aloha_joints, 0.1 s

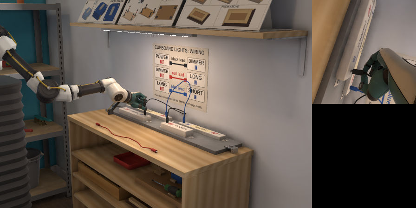R joints 27 31 66 57 -35 -102, 642 -490 71, 70 -49 -52, 58 81 1, 0, tips 16 37 106, 19 53 108, 7 43 72, -10 40 64, -21 39 58. Torso joints 439. Base. Camera -562 -1988 568, 63 74 -24, 77 -64 0
[0.471, 0.537, 1.153, 0.992, -0.609, -1.782, 0.00, 0.016, 0.037, 0.106, 0.019, 0.053, 0.108, 0.007, 0.043, 0.072, -0.010, 0.040, 0.064, -0.021, 0.039, 0.058, 0.439, 0.000, 0.000, 0.000]

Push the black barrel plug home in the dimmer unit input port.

[0.477, 0.530, 1.095, 1.041, -0.592, -1.851, 0.00, 0.018, 0.042, 0.104, 0.020, 0.047, 0.105, 0.006, 0.043, 0.069, -0.010, 0.040, 0.061, -0.020, 0.040, 0.055, 0.438, 0.000, 0.000, 0.000]
